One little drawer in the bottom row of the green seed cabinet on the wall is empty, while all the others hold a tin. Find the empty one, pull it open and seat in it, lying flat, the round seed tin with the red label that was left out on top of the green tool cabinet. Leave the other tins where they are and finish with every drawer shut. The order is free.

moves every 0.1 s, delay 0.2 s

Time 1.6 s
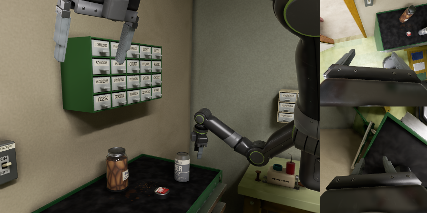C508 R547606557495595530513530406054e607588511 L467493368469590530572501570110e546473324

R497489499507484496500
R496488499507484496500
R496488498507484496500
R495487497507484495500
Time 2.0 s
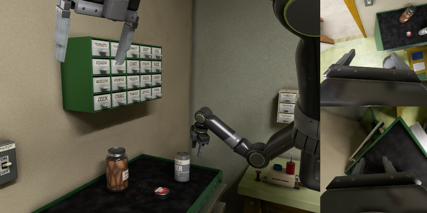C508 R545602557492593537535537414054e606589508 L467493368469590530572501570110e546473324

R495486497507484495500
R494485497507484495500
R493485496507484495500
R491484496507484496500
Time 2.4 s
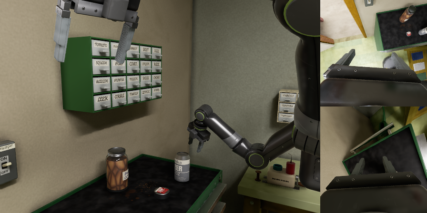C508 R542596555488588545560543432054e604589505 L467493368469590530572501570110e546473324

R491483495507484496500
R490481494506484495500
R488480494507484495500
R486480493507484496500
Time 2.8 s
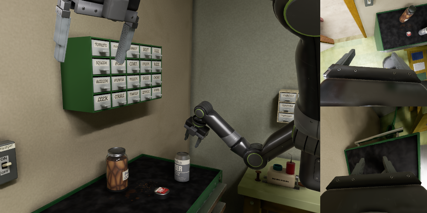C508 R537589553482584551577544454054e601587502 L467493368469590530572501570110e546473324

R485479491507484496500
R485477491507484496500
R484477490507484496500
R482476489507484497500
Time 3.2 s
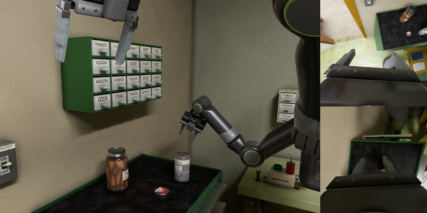C508 R530580550475580554589541479054e596584499 L467493368469590530572501570110e546473324

R480475488507484497500
R479474486507484497500
R479473485507484497500
R478472484507483498500
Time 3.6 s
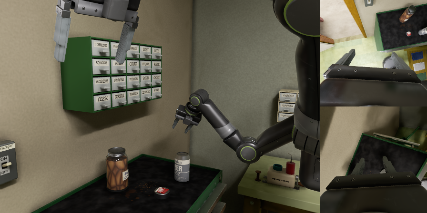C508 R522571546467577555593538503054e590579497 L467493368469590530572501570110e546473324

R478472483506483498500
R478473483507484498500
R477472482507484498500
R477473481507483498500
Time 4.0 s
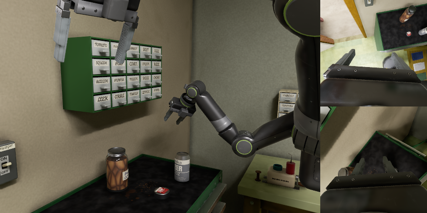C508 R511557538456572553589531532054e585572495 L467493368469590530572501570110e546473324

R477473480507483498500
R478474481508484498500
R479475482508484498500
R479478484508484497500
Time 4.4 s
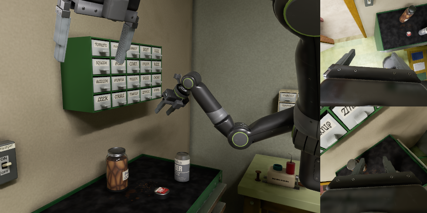C508 R499546529445568548579523557054e580563493 L467493368469590530572501570110e546473324

R480480487508484497500
R482483490508485497500
R484486494507486497500
R487489497507488498500
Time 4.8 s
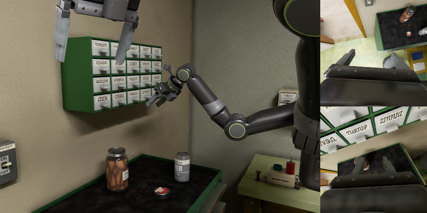C508 R489537523438565543564511576054e576554493 L467493368469590530572501570110e546473324

R491492499506491498500
R495495499503494499500
R500497499501497500500
R502499500
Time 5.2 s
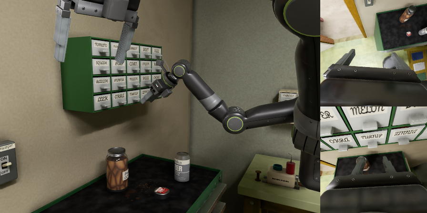C508 R483533521434564539551500586054e574547494 L467493368469590530572501570110e546473324

hold
hold
R498499503
R492499507501500501500
R487498510
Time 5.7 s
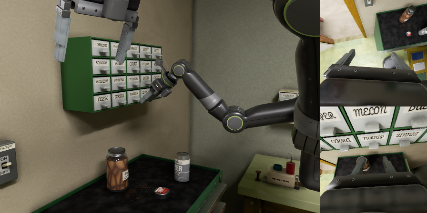C508 R482533521433564538549500587054e574546494 L467493368469590530572501570110e546473323

R485499511500499502500
R486498510500499502500
R490499508501500501500
R494498505501500501500
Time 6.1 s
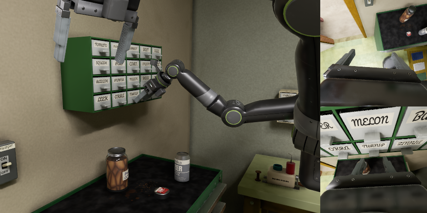C508 R476533526432563538549500587054e573541496 L467493368469590530572501570110e546473324

R496499504
R498499502500500501500
R501499501
hold
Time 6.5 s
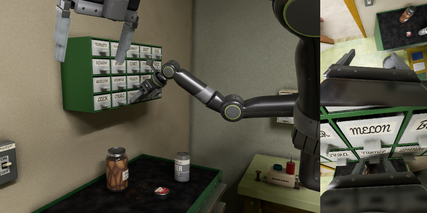C508 R472533528431562538549500587054e573536497 L467493368469590530572501570110e546473323

R503499500500500500474
R503499500
hold
hold
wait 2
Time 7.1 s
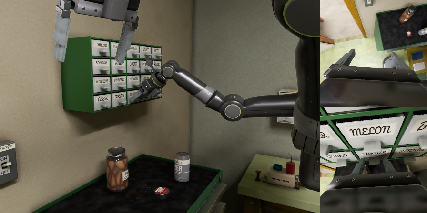C508 R471533528431562538549500587054e573535497 L467493368469590530572501570110e546473323

hold
hold
hold
R502499498500500501495
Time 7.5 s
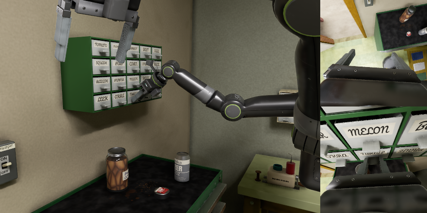C508 R472533529431562539549500587032e573535497 L468493368469590530572501570110e546473324

hold
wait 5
R508499495500500500500
R516499490
R525499485499500499500
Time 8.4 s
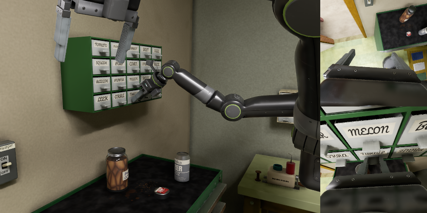C508 R472533528431562539549500587032e573535497 L467493368469590530572501570110e546473323

R531499482498500498500
R534499480498500497500
R534499480497499496500
R533499481497499496500
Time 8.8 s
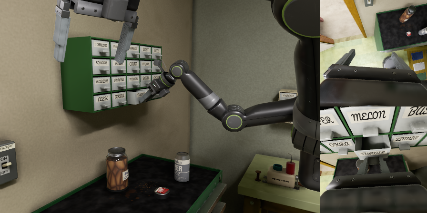C508 R482533523432563538549500587032e574545495 L467493368469590530572501570110e546473323

R531499482497499496500
R525499486
R518499490498500497500
R513499493498500497500
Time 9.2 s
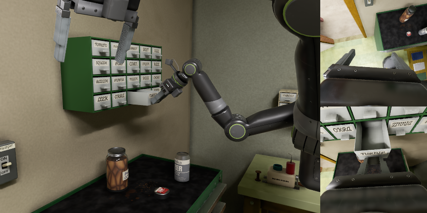C508 R495533515434566537549500587032e575554491 L467493368469590530572501570110e546473323

R511499494
hold
hold
R506499497
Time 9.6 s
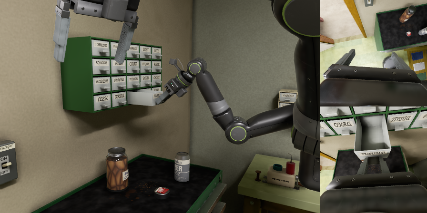C508 R498533513435567537549499587032e576556489 L467493368469590530572501570110e546473323

hold
R504498499500500500500
hold
hold
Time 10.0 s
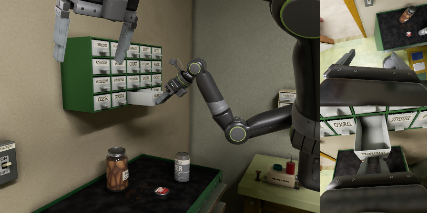C508 R498533513435567537549499587032e576556489 L467493368469590530572501570110e546473323

hold
R503499500
hold
hold
hold
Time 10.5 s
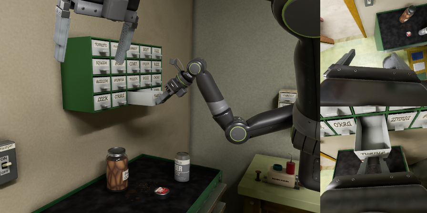C508 R498533513435567537549499587032e576556489 L467493368469590530572501570110e546473323

R502499500
hold
hold
hold
hold
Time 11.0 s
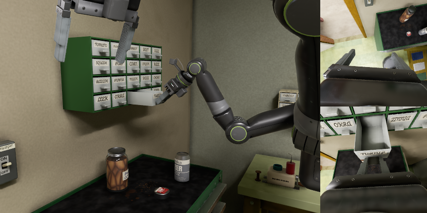C508 R498533513435567537549499587032e576556489 L467493368469590530572501570110e546473323

R502499500500500500516
hold
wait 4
R508500498498499500510
R518501492496498501500
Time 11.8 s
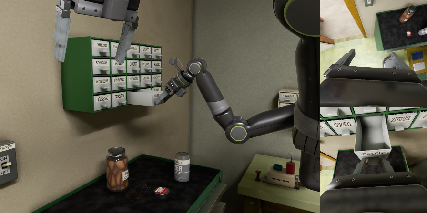C508 R498533513435567537549499587048e576556489 L467493368469590530572501570110e546473324

R525505490494497503460
R528511495492495505460
R526515504491495505460
R518515513493496504500
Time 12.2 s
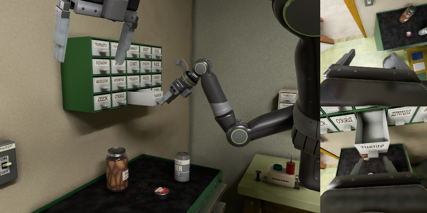C508 R504534510433567532547505588058e577560489 L467493368469590530572501570110e546473324

R510510514496497503463
R505505507
R502501501
hold
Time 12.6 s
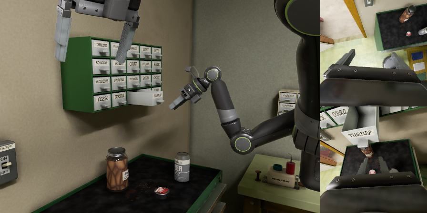C508 R511539514427565521540517590023e583569495 L468493368469590530572501570110e546473324

hold
hold
R503499502499500500500
hold
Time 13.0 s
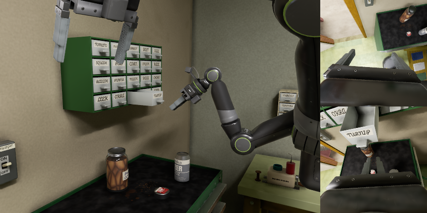C508 R511540514427565520540517590015e584569495 L467493367469590530572501570110e546473323

hold
hold
hold
hold
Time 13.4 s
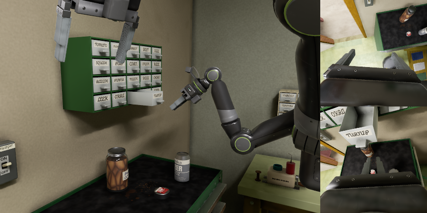C508 R512540515427565520540518590015e584569496 L468493368469590530572501570110e546473324

R503499500
R504499500
hold
hold
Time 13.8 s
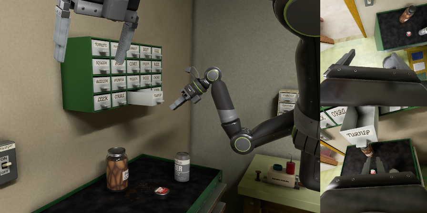C508 R512540514427565520540518590015e584569496 L467493368469590530572501570110e546473324

hold
hold
L503500499
L503503500501500499500
L503508500502501498500
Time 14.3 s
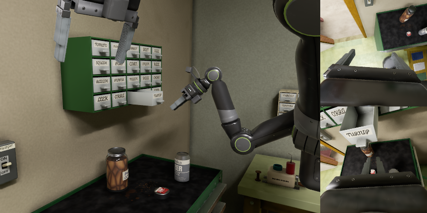C508 R512540514427565520540518590015e584569496 L467493368469590530572501570110e546473324

L503515499503501496500
L504522499504502494500
L504528501505503493500
L505533504507504492500
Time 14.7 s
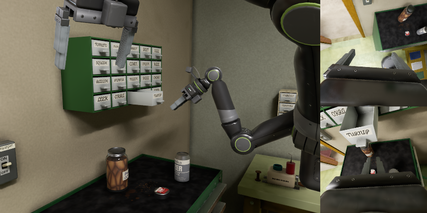C508 R512540514427565520540518590015e584569496 L468497368473590533572497569110e544477322

L507537508507505490500
L509539514507507489500
L511540519507508489500e477547496
L514540524508509490500e470557499
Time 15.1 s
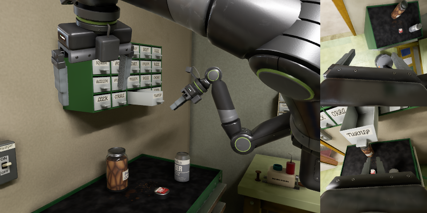C508 R512540514427565520540518590015e584569496 L468509369484589542575483564110e537491316

R502499500 L515539529507510490500
L517537533506511491500
L518532537506511492500
L520527539506512492500
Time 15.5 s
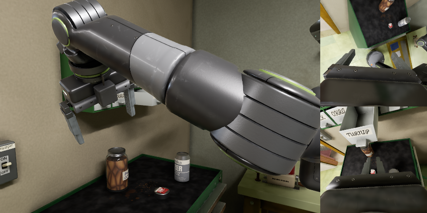C508 R512540514427565520540518590015e584569496 L472529380507584553578462550110e526512316

L521522539505512494500
L520517538505511495500
L519513535504510496500
L518510530503509497500
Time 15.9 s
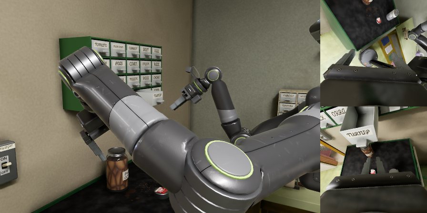C508 R512540514427565520540517590015e584569496 L479542397527578557580449532110e516533325

L516506526503508498500
L513504520502506499500
L510502513502504499500
L507501507501502500500
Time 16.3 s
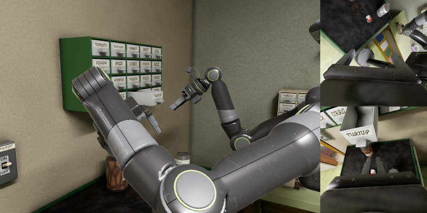C508 R512540514427565520540518590015e584569496 L486547411539573556581444518110e510546337

hold
hold
L502498499500500500500
hold
